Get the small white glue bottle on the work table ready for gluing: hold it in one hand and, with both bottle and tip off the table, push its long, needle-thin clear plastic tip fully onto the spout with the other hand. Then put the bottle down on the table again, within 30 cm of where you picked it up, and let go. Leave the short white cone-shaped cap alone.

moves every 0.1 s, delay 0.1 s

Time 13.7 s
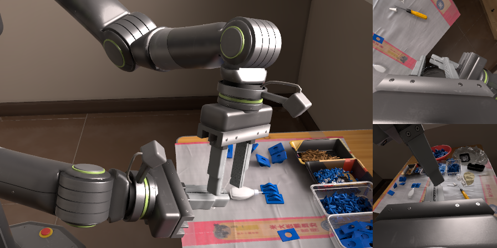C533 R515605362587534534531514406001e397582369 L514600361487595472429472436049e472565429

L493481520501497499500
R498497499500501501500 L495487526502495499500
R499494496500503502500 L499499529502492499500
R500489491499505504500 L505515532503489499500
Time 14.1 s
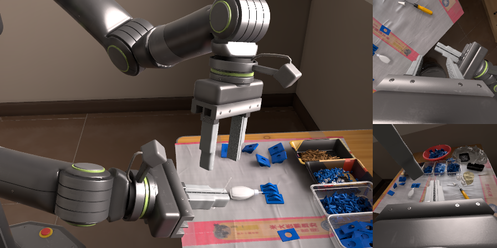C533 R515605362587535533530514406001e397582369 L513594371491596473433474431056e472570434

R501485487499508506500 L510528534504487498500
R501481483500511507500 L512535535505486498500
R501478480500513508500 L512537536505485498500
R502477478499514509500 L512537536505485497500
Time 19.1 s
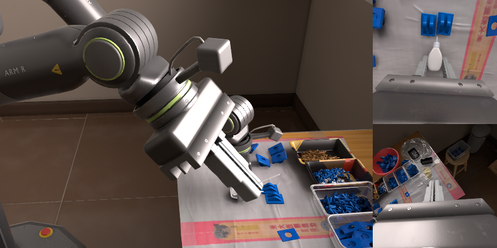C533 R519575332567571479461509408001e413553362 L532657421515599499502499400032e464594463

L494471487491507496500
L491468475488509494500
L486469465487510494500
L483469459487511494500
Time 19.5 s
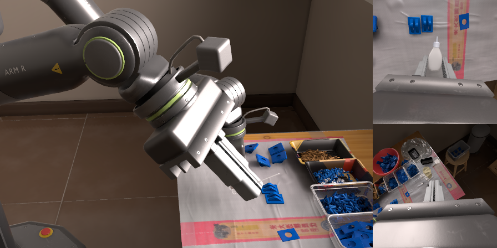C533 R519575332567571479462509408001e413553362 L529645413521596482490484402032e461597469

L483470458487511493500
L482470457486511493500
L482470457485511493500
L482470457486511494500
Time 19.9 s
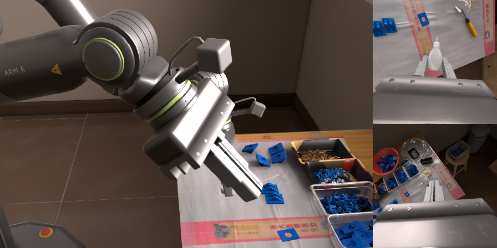C533 R519575332567571479461509408001e413553362 L521631392525586456469464412032e455600465

L482469457486511494500
L481468456486511493500
L481469457486511493500
L481469458486511493500
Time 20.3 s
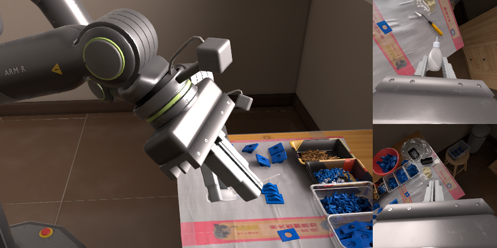C533 R519575332567571479461509408001e413553362 L514619375524575438453453425032e453601460

L481468458486511493500
L480468458486510493500
L481468458486510493500
L482469460486511493500
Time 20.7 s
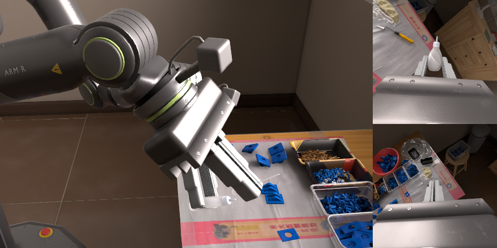C533 R519575332567571479461509408001e413553362 L506606356520557420437445445032e449600452

L484469463486511494500
L490472470488509495500
L497475478490508495500
L502482487493506496500
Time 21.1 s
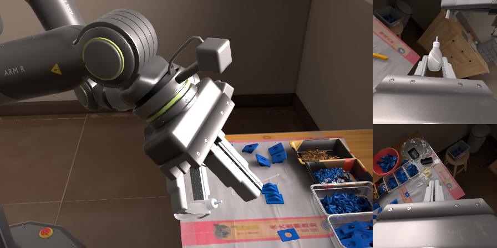C533 R519575332567571479461509408001e413553362 L502593341511539409426442466032e449597444

L504488494496503498500
L502494498498501499500
hold
hold
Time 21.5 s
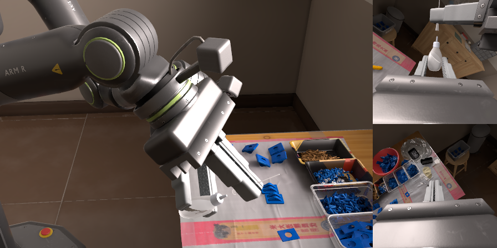C533 R519575332567571479461509408001e413553362 L503589339508534406423443473032e452595442

hold
hold
L498500500
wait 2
L498499500
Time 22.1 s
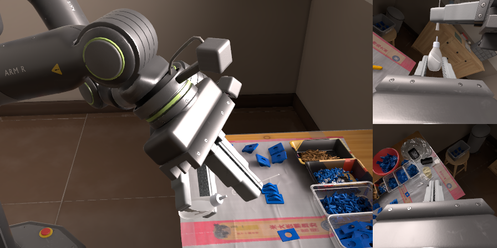C533 R519575332567571479461509408001e413553362 L503590339508534406423443472032e452595442

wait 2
R496500500
R495501500499500500500
R494503501
R493503502
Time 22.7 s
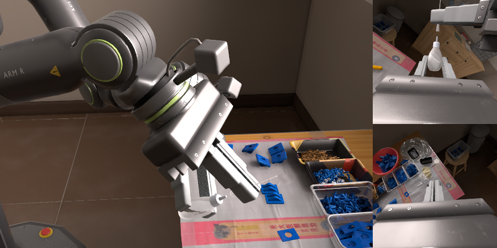C533 R519576332567571478461508408001e412554362 L503590339508534406423443472032e452595442

R494503502
R495502502
R495501502
R495501502
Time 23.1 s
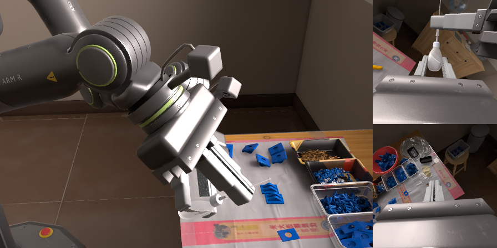C533 R517577333567571478461508408001e411557363 L503590339508534406423443472032e452595442

hold
R497500501
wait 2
R497501501 L499498500500500500490
R496502501 L499497499500500500490
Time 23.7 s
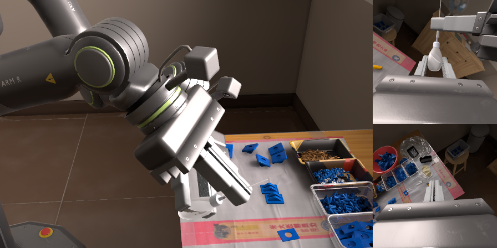C533 R517578333567571478461508408001e411558363 L503590339508534406423443472032e452595442

R495503502501500501500 L499495499499500499490
R494505502 L500494498
R493508503501500502500 L501492498498499499500
R492510504 L502491498
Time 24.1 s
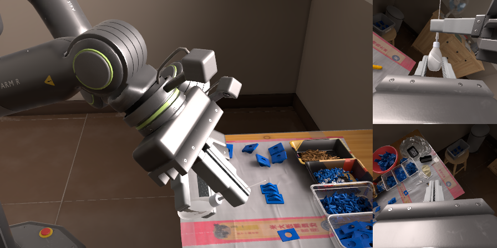C533 R516578333567571478461509408001e411559364 L503590339508534406423443473032e452595442

R491512504502500503500 L503489497497498498500
R490513505503499504500 L504487496
R489515505 L504486495496498498500
R489515504 L505485495
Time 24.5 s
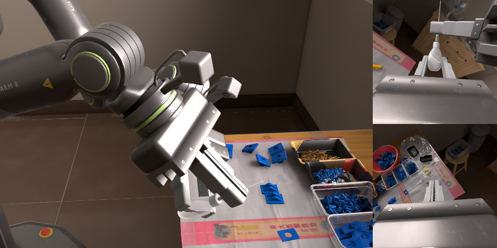C533 R515579334567571479462509408001e410561364 L503590339508534406423443472032e452595442

R490514504 L504486496496498497500
hold
hold
hold
R493511503502500504500 L503489496497498498500
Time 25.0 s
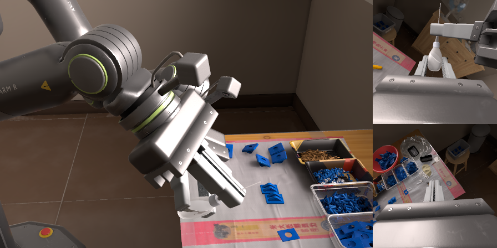C533 R515579334568570479462509408001e410562364 L503590339508534406423443473032e452595442

R494507502501500503500 L502492497498499499500
R496503501501500502500 L500495498
R498500501500500501500 L499498500499500500500
R499498500499500500500 L498500500500500500500
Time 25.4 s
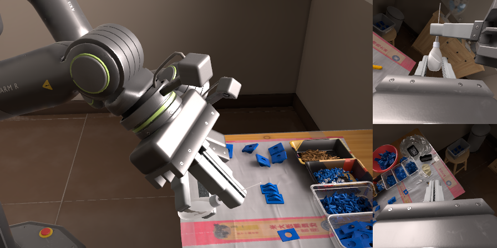C533 R515580334567571479462509408001e410561364 L503590339508534406423443473032e452595442

R499496499499500499500 L498501500501500500500
R499496499
L497502501
hold
hold
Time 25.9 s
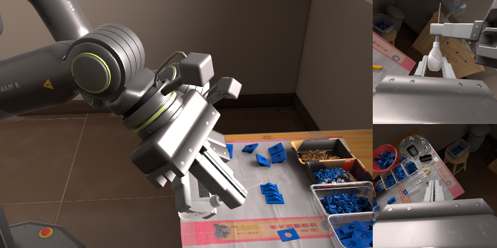C533 R515580334567571478462508408001e410561364 L503590339509534406423443472032e452595442

R498499500500500500500
hold
R498498500
hold
R498499500500500500500
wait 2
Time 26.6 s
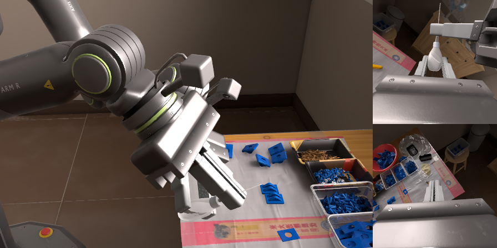C533 R515580334567572479462508408001e410561364 L503590339508534406423443472032e452595442

R498498500
hold
R498498500500500499529 L497499500500501500508
hold
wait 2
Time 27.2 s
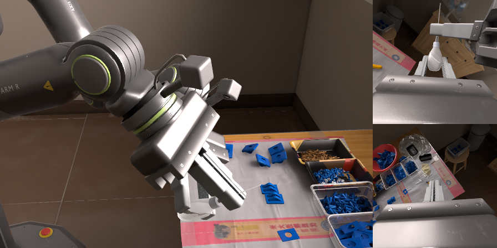C533 R515580334567571479461508408001e410561364 L503590339508534406423442473032e452595442

hold
hold
hold
hold
R496495501 L498499501
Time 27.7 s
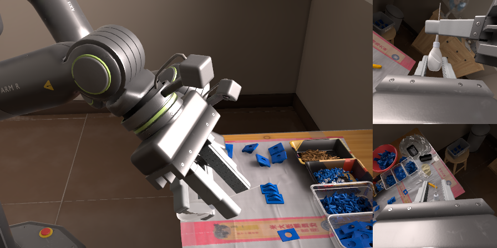C533 R515580334567571479462509408030e410561364 L503591339507534406423442473032e452595442

R494487501499500499500 L497501502500499499500
R490480499 L497507507502499499500
R484475496 L498515514506500500500
R481474490 L502523522510500500500
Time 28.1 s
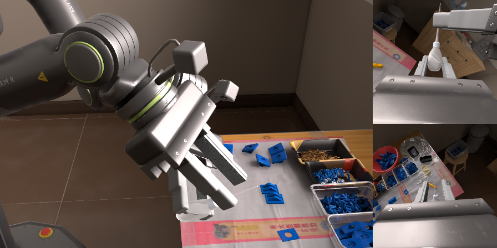C533 R514575334568570478462508408030e410562364 L502592340508535407423443471032e451596443

R481477483 L506529528514500500500
R485481481 L508532532517501500500
R489487484 L510533534518501499500
R493492490 L511533534518500499500
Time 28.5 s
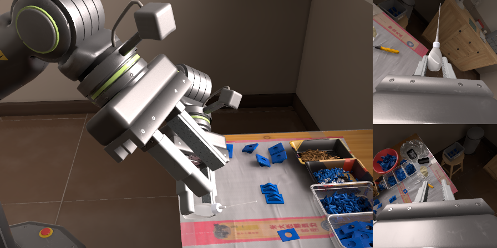C533 R507566327567570478462508408030e408562359 L505604352508553415423450461032e453598449

R496497496 L510532534518500499500
L510531535518501500500
L510531535518501500500
R498499500 L511532535518500499500
